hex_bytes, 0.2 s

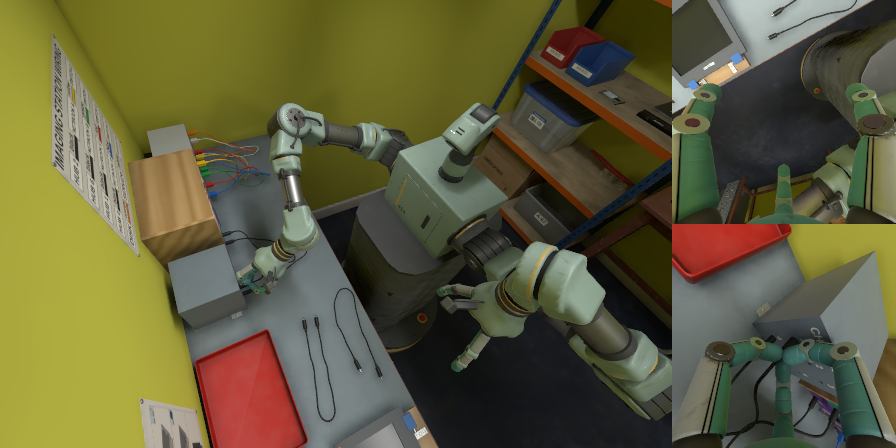R -175 817 342, -62 73 -29, -70 -34 63, 3, tips 0 -11 132, 6 3 129, -10 5 133. L 317 588 173, 0 100 0, -50 0 87, 142, tips 0 82 147, 71 -41 147, -71 -41 147. Base. Camera 1714, 7 82 56, 100 -9 0

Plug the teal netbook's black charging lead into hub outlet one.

7D67EA7DD800800800EAA80077F81A85783D82378184C82780E7FF804800800800000800800800800800800800800800800800800
